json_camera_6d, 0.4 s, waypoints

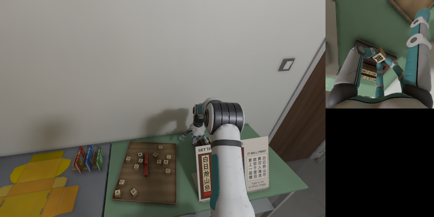R 213 216 1016, 0 81 59, 39 -54 75, 27, tips 0 -22 147, 104 -33 137, 12 17 147, -13 18 146, -102 -34 138. Base. Camera 876, 0 -81 -58
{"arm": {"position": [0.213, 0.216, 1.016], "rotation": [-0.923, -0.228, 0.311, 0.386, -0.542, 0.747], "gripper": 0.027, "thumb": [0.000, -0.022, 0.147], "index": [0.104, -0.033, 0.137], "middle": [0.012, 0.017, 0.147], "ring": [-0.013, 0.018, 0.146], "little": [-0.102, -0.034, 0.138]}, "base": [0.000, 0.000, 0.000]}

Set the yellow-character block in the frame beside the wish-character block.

{"arm": {"position": [0.269, 0.193, 1.050], "rotation": [-0.515, -0.507, 0.692, 0.857, -0.304, 0.415], "gripper": 0.013, "thumb": [0.000, -0.019, 0.145], "index": [0.107, -0.035, 0.134], "middle": [0.012, 0.015, 0.146], "ring": [-0.012, 0.015, 0.145], "little": [-0.102, -0.034, 0.138]}, "base": [0.000, 0.000, 0.000]}
